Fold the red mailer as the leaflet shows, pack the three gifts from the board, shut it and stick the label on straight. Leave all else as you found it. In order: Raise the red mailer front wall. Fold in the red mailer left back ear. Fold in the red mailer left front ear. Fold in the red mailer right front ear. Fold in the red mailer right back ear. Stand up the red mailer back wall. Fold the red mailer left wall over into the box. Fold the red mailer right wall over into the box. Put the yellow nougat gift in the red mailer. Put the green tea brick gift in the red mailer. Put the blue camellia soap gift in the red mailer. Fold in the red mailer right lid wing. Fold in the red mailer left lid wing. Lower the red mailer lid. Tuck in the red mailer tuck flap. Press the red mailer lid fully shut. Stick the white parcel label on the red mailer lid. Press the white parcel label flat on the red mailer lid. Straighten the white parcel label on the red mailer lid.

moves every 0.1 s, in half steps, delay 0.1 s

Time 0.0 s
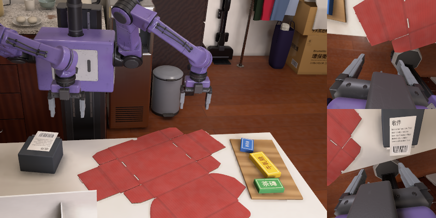C531 R427684539500600500400500493094e351624576 L545693582500600500400500493094e472604605

hold
R500496500 L500498500
R500490500e500490500 L500490500e500490500
R500480500e500480500 L500480500e500480500
R500468500e500468500 L500468500e500466500
R499458501e500458500 L499458501e500458500
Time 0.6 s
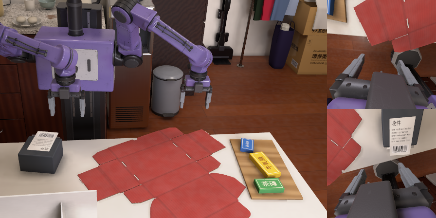C531 R427683539500600500400500493094e351622576 L545692582500600500400500493094e472602605

R500448500e500450500 L500448500e499450501
R500438500e500444503 L500438500e497446503
R500438500e501444501 L500438500e497446503
R499440501e500446503 L500440500e497446503
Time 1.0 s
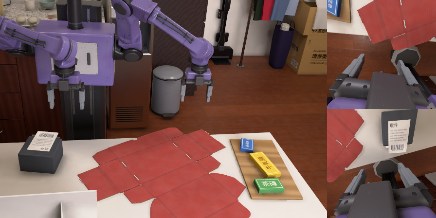C531 R427674539500600500400500493094e351614576 L545683582500600500400500493094e472594606

R499446501e500448500 L500446500e499448501
R500448500e500448500 L500448500e500448500
R500448500e500448500 L500448500e500448500
R500452500e500450500 L500450500e500448500
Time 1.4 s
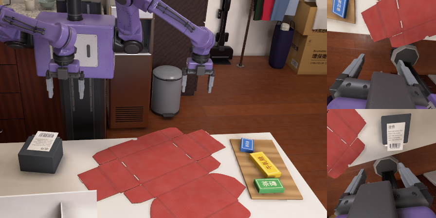C531 R427665539500600500400500493094e351605576 L545674582500600500400500493094e472585606

R500454500e500452500 L500452500e500450500
R500452500e500452500 L500450500e500450500
R500450500e500450500 L500452500e500450500
R500448500e500448500 L500448500e500450500
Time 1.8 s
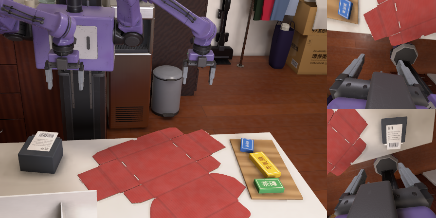C531 R427655539500600500400500493094e352596576 L545664582500600500400500493094e472576606

R500450500e500450500 L499450501e500450500
R500450500e500450500 L499448501e500450500
R500452500e500450500 L500452500e500450500
R500450500e500450500 L500452500e501450499
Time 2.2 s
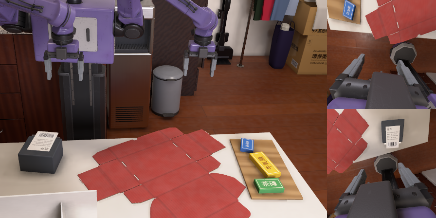C531 R427646539500600500400500493094e352587576 L545655582500600500400500493094e472567606

R500450500e500450500 L500452500e501450499
R500448500e500450500 L500448500e500448500
R499448501e500448500 L500448500e500448500
R499448501e500448500 L500448500e500448500
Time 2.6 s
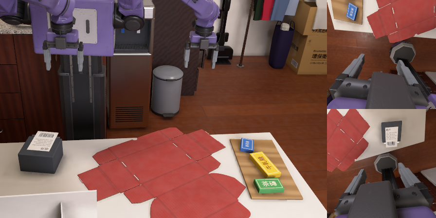C531 R427637539500600500400500493094e352578576 L545646582500600500400500493094e472558606

R499450501e500450500 L500450500e500450500
R500452500e500452500 L500450500e500450500
R500454500e500452500 L500452500e500452500
R500458500e500454497 L500458500e500452497
